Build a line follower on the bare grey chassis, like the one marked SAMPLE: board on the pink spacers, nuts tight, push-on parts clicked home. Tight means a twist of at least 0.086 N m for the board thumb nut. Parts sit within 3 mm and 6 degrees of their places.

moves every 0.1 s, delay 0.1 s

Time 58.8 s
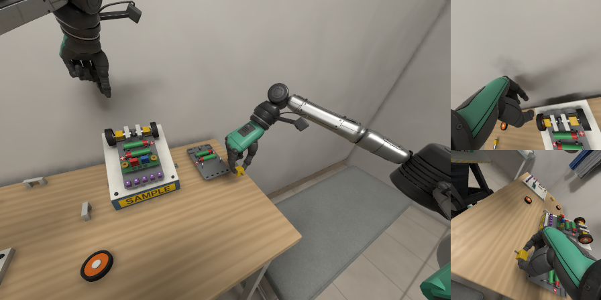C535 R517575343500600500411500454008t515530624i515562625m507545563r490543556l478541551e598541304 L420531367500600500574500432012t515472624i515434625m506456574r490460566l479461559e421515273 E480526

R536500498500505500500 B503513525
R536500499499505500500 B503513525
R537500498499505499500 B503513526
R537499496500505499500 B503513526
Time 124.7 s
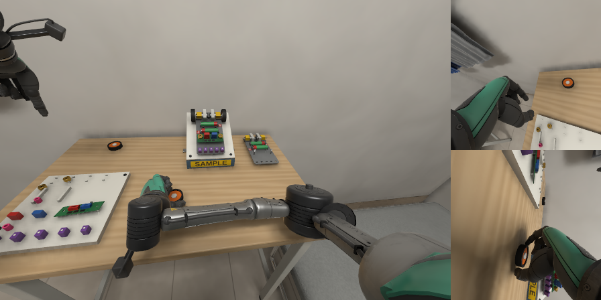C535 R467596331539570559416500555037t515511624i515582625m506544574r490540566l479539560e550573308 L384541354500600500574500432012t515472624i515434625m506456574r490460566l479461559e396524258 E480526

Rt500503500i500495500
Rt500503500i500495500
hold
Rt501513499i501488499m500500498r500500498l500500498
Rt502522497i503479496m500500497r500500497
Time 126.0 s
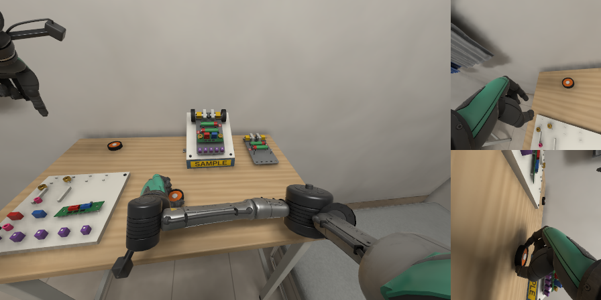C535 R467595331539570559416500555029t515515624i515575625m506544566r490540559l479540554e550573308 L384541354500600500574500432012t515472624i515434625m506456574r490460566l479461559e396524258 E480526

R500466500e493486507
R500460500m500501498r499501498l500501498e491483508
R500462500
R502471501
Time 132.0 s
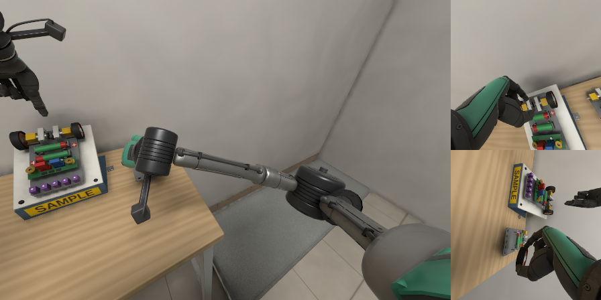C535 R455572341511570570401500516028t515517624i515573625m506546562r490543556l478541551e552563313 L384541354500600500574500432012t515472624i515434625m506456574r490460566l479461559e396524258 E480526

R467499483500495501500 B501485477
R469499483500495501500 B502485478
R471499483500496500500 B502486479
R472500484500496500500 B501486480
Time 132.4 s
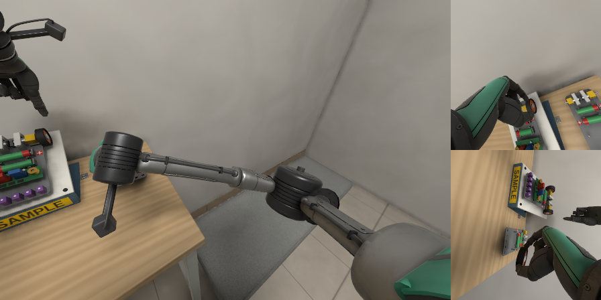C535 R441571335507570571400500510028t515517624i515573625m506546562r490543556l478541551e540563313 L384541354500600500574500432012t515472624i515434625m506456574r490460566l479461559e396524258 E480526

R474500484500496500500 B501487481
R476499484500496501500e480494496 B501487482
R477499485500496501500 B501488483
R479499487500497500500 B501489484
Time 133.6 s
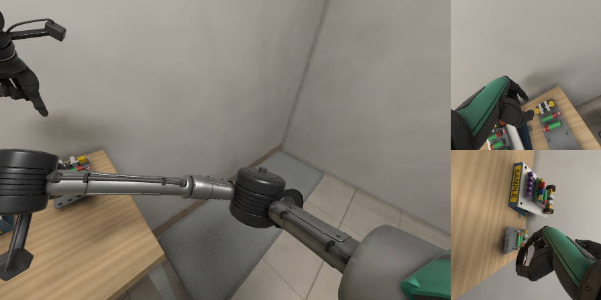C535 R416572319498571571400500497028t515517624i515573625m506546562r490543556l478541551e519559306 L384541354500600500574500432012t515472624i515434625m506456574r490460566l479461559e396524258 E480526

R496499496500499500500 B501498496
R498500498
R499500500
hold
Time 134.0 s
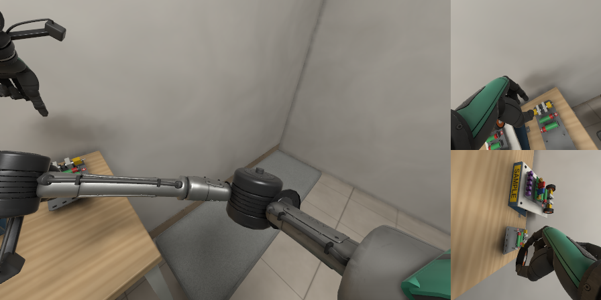C535 R414572318497571571400500496028t515517624i515573625m506546562r490543556l478541551e517559305 L384541354500600500574500432012t515472624i515434625m506456574r490460566l479461559e396524257 E480526

hold
hold
hold
R500500504493503501500e500495502 L497511501t500503500i500498500
R500500508487507502500e500489504 L494524502500501500500i500497500
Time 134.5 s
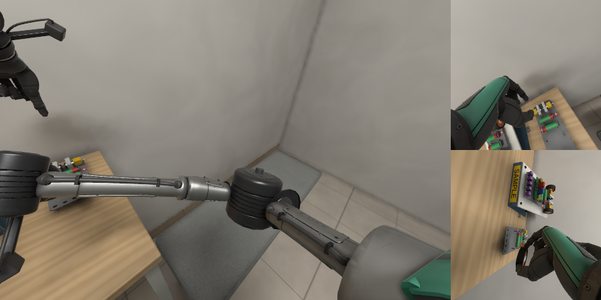C535 R414572318497571571400500496028t515517624i515573625m506546562r490543556l478541551e517559305 L384541354500600500574500432012t515472624i515434625m506456574r490460566l479461559e396524258 E480526

R499500510484508503500t500513498i501487498e500487505 L491532503t500504500i500496500
R499501510483508503500t500512498i501488498e500488505 L491532503
R500500510483508503500e501488505 L491531503500501500500t500505500i500496500
R501500510484508503500e501488504 L492529503t500502500i500498500
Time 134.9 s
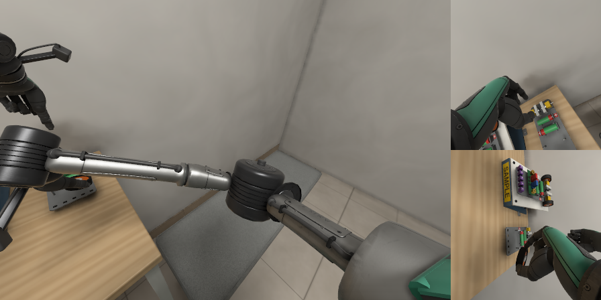C535 R413572320501582557400497506028t515517624i515574625m506546562r490543556l478541551e517554307 L382551355500600500573500432017t515476624i515431625m506456574r490460566l479461559e394529256 E480526

R500500510484508503500e501488504 L493527502501501501500t500505500i500495500
R500501510483508503500e501488504 L493525502t501502500i500498500
R500501510483508503500e501489504 L493524502500501500500t501506500i500495500
R500500510484508503500e501490503 L494522502t500502500i500498500
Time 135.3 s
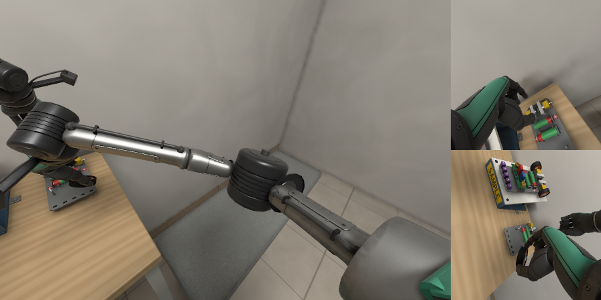C535 R413574324503595532402496520028t514517624i515574625m506546562r490543556l478541551e517549309 L378565357499600500572501431024t515480624i515426625m506456574r490460566l479461559e393534255 E480526

R501502510484508502500e501491503 L494527502500501500500t500506500i500495500
R501501510484508503500e502491503 L493530503t500502500i500498500
R501502510484509504500e504493503 L494529502t500505500i500495500
R501501511485508506500e506496504 L496522501501501500500
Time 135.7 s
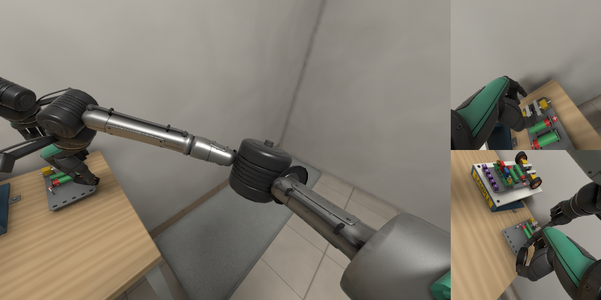C535 R414574328502600509405499532028t514517624i515574625m506546562r490543556l478541551e518545310 L375576358500600500571500430031t515485624i515422625m506456574r490460566l479461559e393539255 E480526

R502502511486508507500e508503504 L498513500
R502502510486508508500
R502502509486508509500
R502502510486509510500
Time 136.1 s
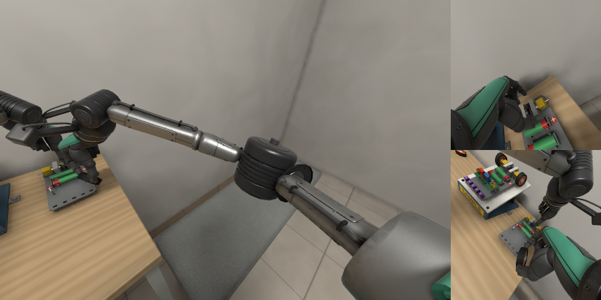C535 R414575331492599488410498543028t514517624i515574625m506546562r490543556l478541551e521546311 L374583358500600501570501429036t515488624i515418625m506456574r490460566l479461559e393541255 E480526

R502503509486509510500
R502503509486508509500
R502503509486508509500
R502503510486508509500
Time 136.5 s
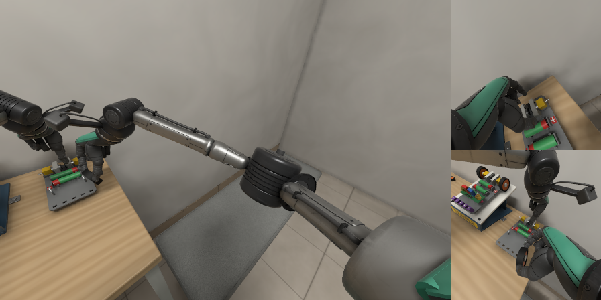C535 R414576334476592470417496555028t514517624i515574625m506546562r490543556l478541551e525552312 L374583358500600501571501429036t515488624i515418625m506456574r490460566l479461559e393541255 E480526

R502504510486508509500
R502504509487508509500
R502503508487509509500
R502503508487508509500
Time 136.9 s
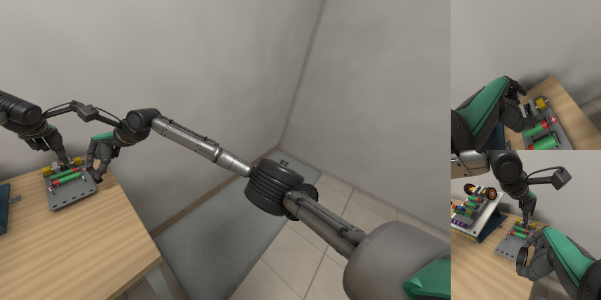C535 R414577338460580456424498565028t514517624i515574625m506546562r490543556l478541551e528558311 L374583358500600501571501429036t515488624i515418625m506456574r490460566l479461559e393541255 E480526

R501502505492505506500
R500501501497502502500
hold
hold
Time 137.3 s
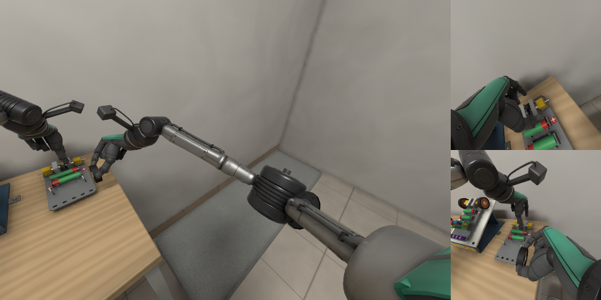C535 R414578340450571450430500571028t514517624i515574625m506546562r490543556l478541551e530562310 L374583358500600501571501429036t515488624i515418625m506456574r490460566l479461559e393541255 E480526

hold
L501505500
L501510500499501501500
L500511500
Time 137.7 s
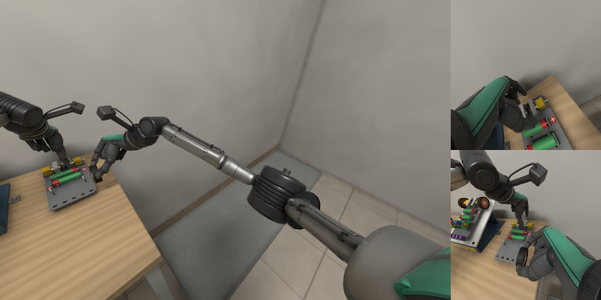C535 R414578340450571450430500571028t514517624i515574625m506546562r490543556l478541551e530562310 L374583358500600501571501429036t515488624i515418625m506456574r490460566l479461559e393542255 E480526

L500509500
L500508500
L500507499
L500504499
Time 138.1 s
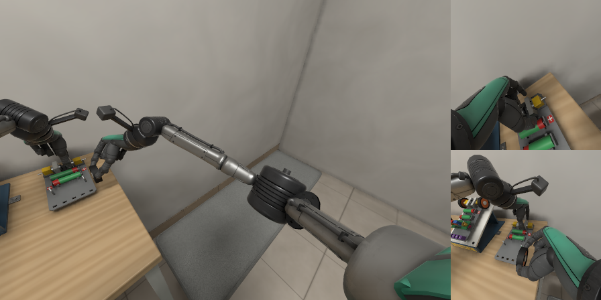C535 R414578340450571450430500571028t514517624i515574625m506546562r490543556l478541551e530562310 L374588359499600500570501428036t515488624i515418625m506456574r490460566l479461559e393543255 E480526

hold
Lt500496500i500503500
R500500501 Lt500494500i500505500
Li500505500
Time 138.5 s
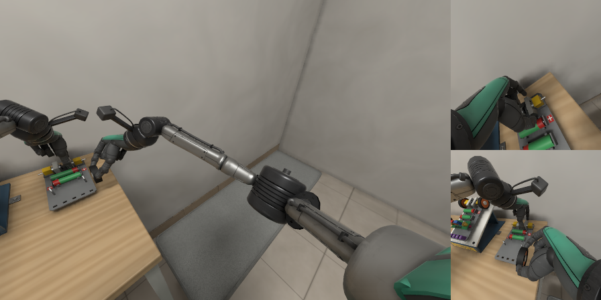C535 R414578340450571450430500571028t514517624i515574625m506546562r490543556l478541551e530562310 L374588359499600500570501428032t515485624i515420625m506456574r490460566l479461559e393544255 E480526

Lt500496500i500505500
Lt500497500i500505500
Lt500502500i500505500
Lt500497499i500505499
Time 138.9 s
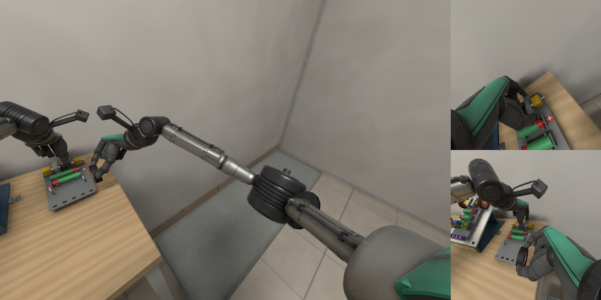C535 R414578340450571450430500571028t514517624i515574625m506546562r490543556l478541551e530562310 L374589358499600500570501428026t515481624i515425626m506456574r490460566l479461559e393544255 E480526

Lt501485498i502515497m500500498r500500498l500500499
Lt502473494i503524494m500500497r500500497l500500497
Lt502471492i503526492m500500497l501500497
Lt502470492i503528492m500500497r500500497
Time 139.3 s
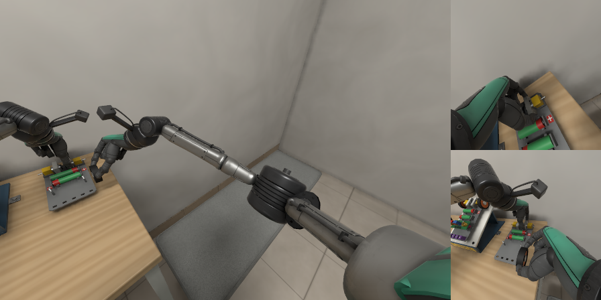C535 R414578340450571450430500571028t514517624i515574625m506546562r490543556l478541551e530562310 L374589358499600500570501429024t515480624i515427625m506456572r490460563l478460557e393544255 E480526

Li504528491m500500497r500500497l501499498
Lm500500497l500500498
Lm500500497r500500497l500500498
Lm500500497l500500498
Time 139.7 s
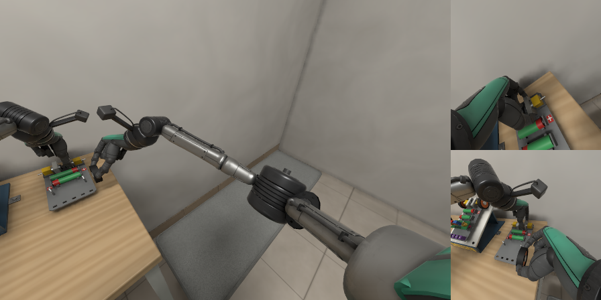C535 R414578340450571450430500571028t514517624i515574625m506546562r490543556l478541551e530562310 L374589358499600500570501429023t515480624i515427625m507456568r490460560l479460555e393544255 E480526

Lm500500497r500499497l500499498
hold
L501499499m500499497l500499498
L505499492r499499499
L509499483
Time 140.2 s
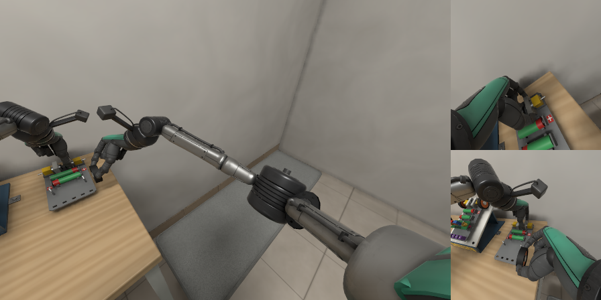C535 R414578340450571450430500571028t514517624i515574625m506546562r490543556l478541551e530562310 L374589358499600500570501429023t515480624i515427625m507456564r491459557l479459552e393544255 E480526

L511499478
L512499477r500499499l500499500
L512499477
L512499478
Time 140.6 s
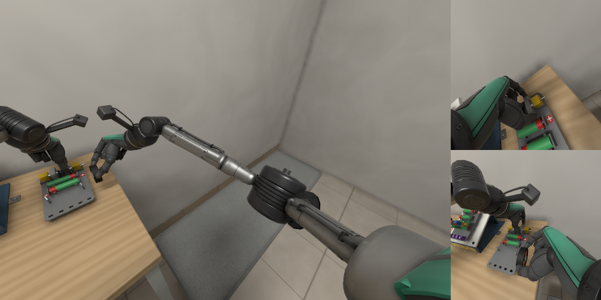C535 R414578340450571450430500571028t514517624i515574625m506546562r490543556l478541551e530562310 L378589350499600501570501429024t515479624i515427625m507455563r490458557l478459551e388545247 E480526

L512500478500499499500e490497482
L512499478
L512499477
L512500477
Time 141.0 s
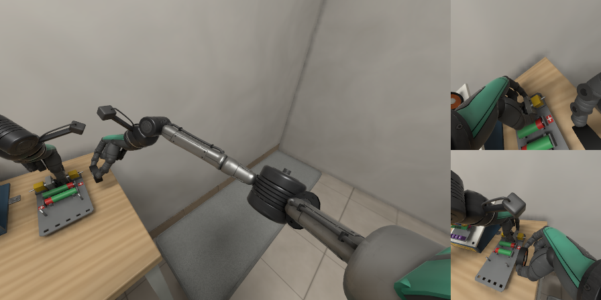C535 R414578340450571450430500571028t514517624i515574625m506546562r490543556l478541551e530562310 L383589342499600501571501429023t515479624i515427625m507455563r490458556l478458551e383545239 E480526

L512499478
L512499478
L512499478
L512499478
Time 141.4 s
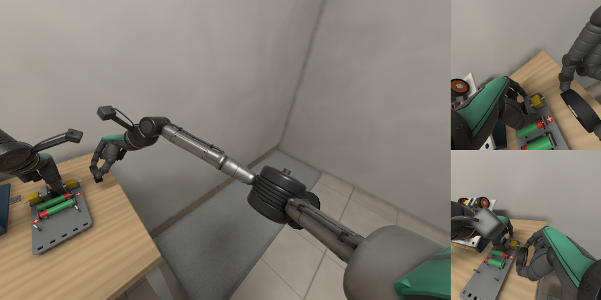C535 R414578340450571450430500571028t514517624i515574625m506546562r490543556l478541551e530562310 L388589333499600501571501429023t515479624i515427625m507455563r490458556l478458551e380545231 E480526

L512499478
L512499477
L512499477
L512499478
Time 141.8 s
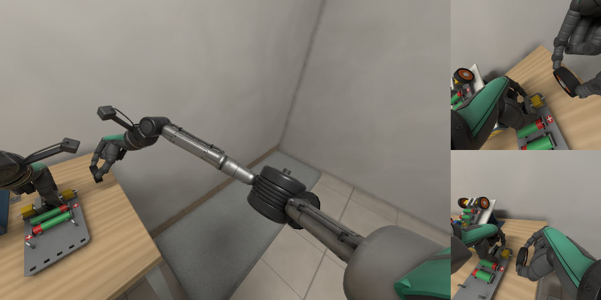C535 R414578340450571450430500571028t514517624i515574625m506546562r490543556l478541551e530562310 L393589322499600501571501429024t515479624i515427625m507455563r490458556l478458551e378545224 E480526

L512499478499499500500
L512499478t504471491r500499500
L512499478e497494486
L511499477
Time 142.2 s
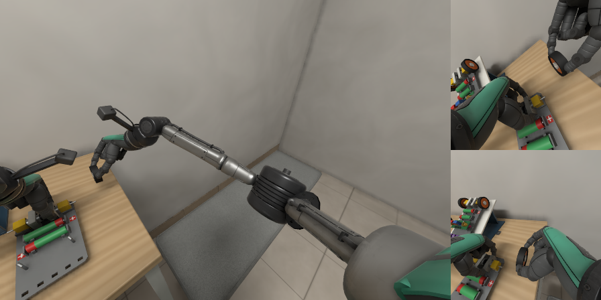C535 R414578340450571450430500571028t514517624i515574625m506546562r490543556l478541551e530562310 L398589313499600501571501430024t515480624i515427625m507455563r490458556l478458551e377544218 E480526

L504499477500501500500
L498499479500502500500
L497499487
L499499495499501499500
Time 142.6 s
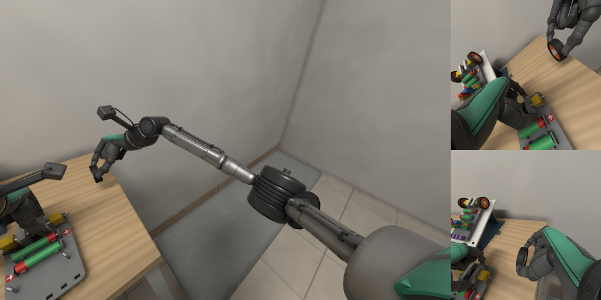C535 R414578340450571450430500571028t514517624i515574625m506546562r490543556l478541551e530562310 L400589304499600501570502429023t517479624i515427625m507455563r490457556l478458551e376541210 E480526

hold
hold
hold
Lt501471491
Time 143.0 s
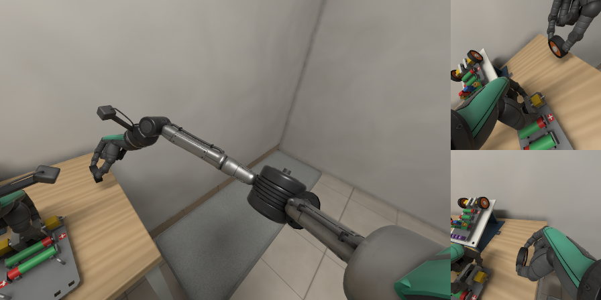C535 R414578340450571450430500571028t514517624i515574625m506546562r490543556l478541551e530562310 L400589302500600500570500428023t517479624i515427625m507455563r490457556l478458551e376541209 E480526

L499499500
hold
L499499500
hold
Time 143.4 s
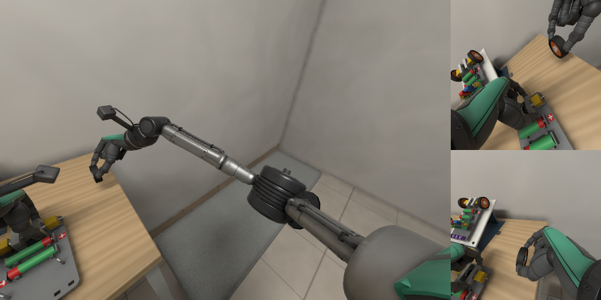C535 R414578340450571450430500571028t514517624i515574625m506546562r490543556l478541551e530562310 L400589302499600500570500428023t517479624i515427625m507455563r490457556l478458551e376541209 E480526

hold
Lt500471491
L496499495500501500500
L490499488500503500500
L484499482500504500500
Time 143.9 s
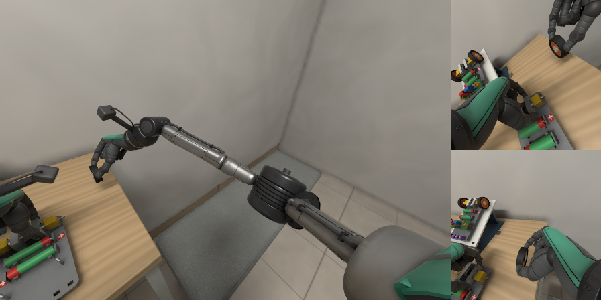C535 R414578340450571450430500571028t514517624i515574625m506546562r490543556l478541551e530562310 L399589302499600500569500428023t517479624i515427625m507455563r490457556l478458551e376540208 E480526

L483499480500505500500
L483499481500505500500
L483499482500505500500
L483499481500505500500
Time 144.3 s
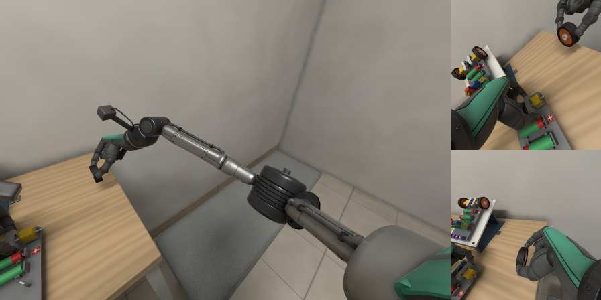C535 R414578340450571450430500571028t514517624i515574625m506546562r490543556l478541551e530562310 L392589294499600500565501424023t516479624i515427625m507455563r490457556l478458551e377536195 E480526

L483499481501505500500
L483499481500504500500
L483499481500504500500
L483499481500504500500
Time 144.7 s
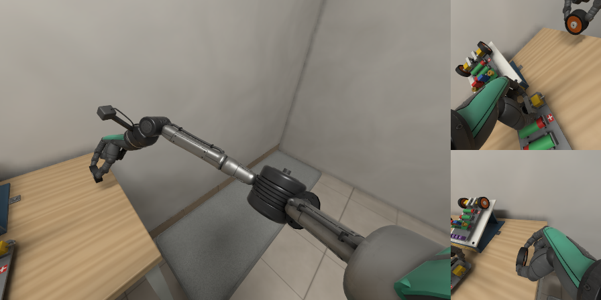C535 R414578340450571450430500571028t514517624i515574625m506546562r490543556l478541551e530562310 L385589287499600501559501419023t516479624i515427625m507455563r490457556l478458551e380532183 E480526

L482499481500505500500
L482499481500505500500
L483499481500504500500e512494479
L483499481500504500500
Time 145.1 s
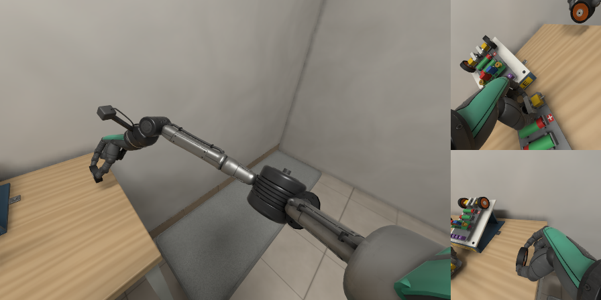C535 R414578340450571450430500571028t514517624i515574625m506546562r490543556l478541551e530562310 L377589279499600501554501416023t516479624i515427625m507455563r490457556l478458551e385527173 E480526

L483499481500505500500
L482499482500505500500
L481499483500504500500
L481499484500504500500
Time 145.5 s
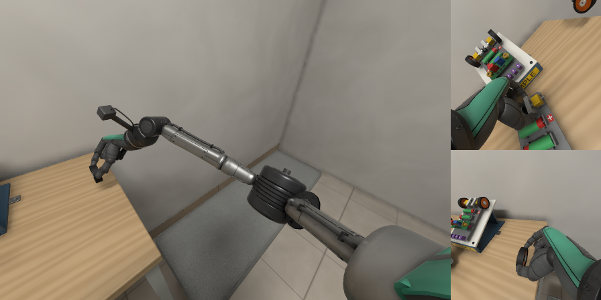C535 R414578340450571450430500571028t514517624i515574625m506546562r490543556l478541551e530562310 L370589271499600501548501412023t516479624i515427625m507455563r490457556l478458551e390524166 E480526

L480499484500505500500
L479499485500505500500
L479499485500504500500
L480499486500504500500
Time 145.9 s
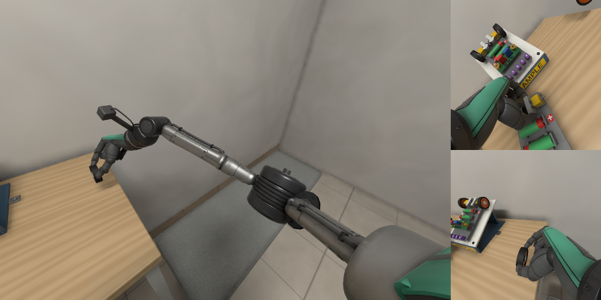C535 R414578340450571450430500571028t514517624i515574625m506546562r490543556l478541551e530562310 L362589265499600501542501409023t516479624i515427625m507455563r490457556l478458551e393522162 E480526

L482499487500504500500
L486500490500503500500
hold
L499499498
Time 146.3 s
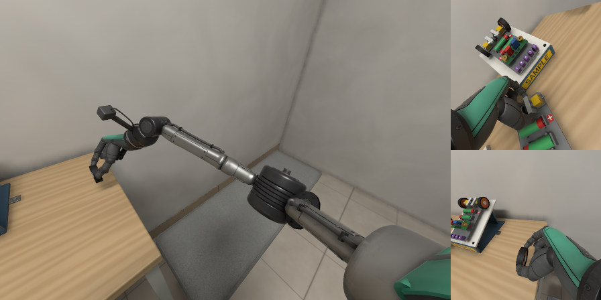C535 R414578340450571450430500571028t514517624i515574625m506546562r490543556l478541551e530562310 L354589260500600501537501407023t516479624i515427625m507455563r490457556l478458551e395522161 E480526

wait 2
L500499500
Lt500478494i502522494
Lt500492499i501508499
Lt500501500i500499500
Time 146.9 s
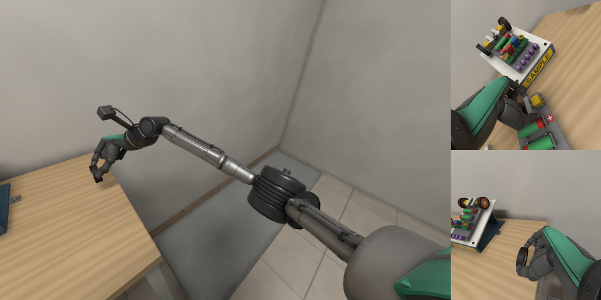C535 R414578340450571450430500571028t514517624i515574625m506546562r490543556l478541551e530562310 L354589259500600501537501407023t515479624i515427625m507455563r490457556l478458551e395522160 E480526

Li501499500
Lt500501500i500498500
Lt500502500i500498500
Lt500506500i500495500m500500502r500501501l500501501
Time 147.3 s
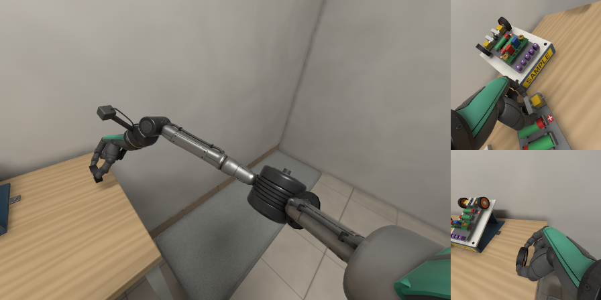C535 R414578340450571450430500571028t514517624i515574625m506546562r490543556l478541551e530562310 L354589259500600501537501407027t515482624i515424625m507455563r490457556l478458551e395522160 E480526

Lt500506500i500495500m500501506r500500503l500500503
Lt500504500i500497500m500502507r500501504l500501504
Lm500501507r500501503l501502506
L501498500m500500506r500503504l501503504
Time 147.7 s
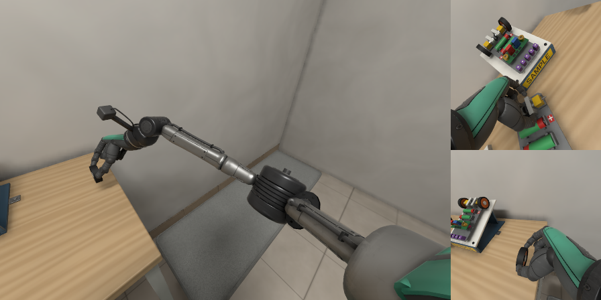C535 R414578340450571450430500571028t514517624i515574625m506546562r490543556l478541551e530562310 L354589259500600501537501407033t515485624i515419625m507456568r490458559l478458554e395522160 E480526

L501487500r500502504l500501502e502503497
L500474500t500502500r500502503l500500502e503503496
L500467500t500501500r500500502
L500469500t500499500r500500502
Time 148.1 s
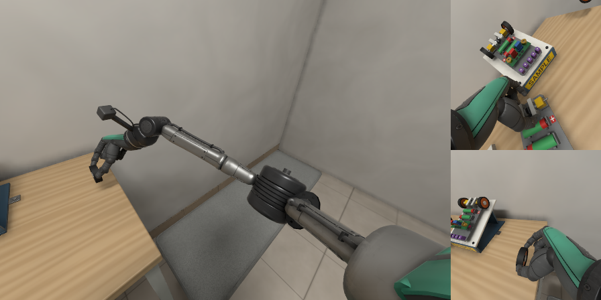C535 R414578340450571450430500571028t514517624i515574625m506546562r490543556l478541551e530562310 L354583259499600501537501407034t515487624i515419625m507456574r490460564l478461558e395523160 E480526

L500480500t500499500
Lr500499501
hold
hold
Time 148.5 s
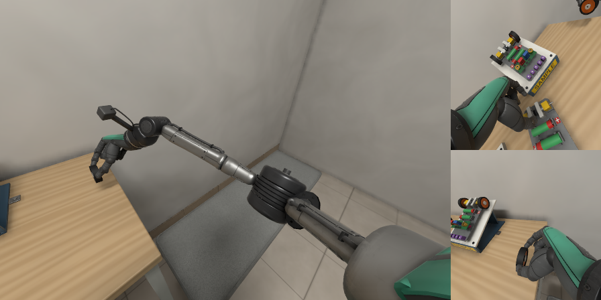C535 R414578340450571450430500571028t514517624i515574625m506546562r490543556l478541551e530562310 L354575259499600501537501407034t515487624i515419625m507456574r490460565l478460559e396522159 E480526

hold
hold
L501500500
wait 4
R502500501 B500501501
R505500503 L500500500 B499503502
R507499505 B498504503
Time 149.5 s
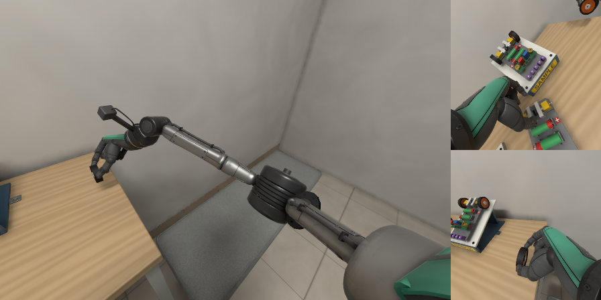C535 R414578340450571450430500571028t514517624i515574625m506546562r490543556l478541551e530562310 L354575259499600501537501407034t515487624i515419625m507456574r490460566l478460559e396522159 E480526

R508499506500501500500 B498505504
R511499507 B498507506
R514500510500502500500e512499504 B497509506
R514500511 B496509507
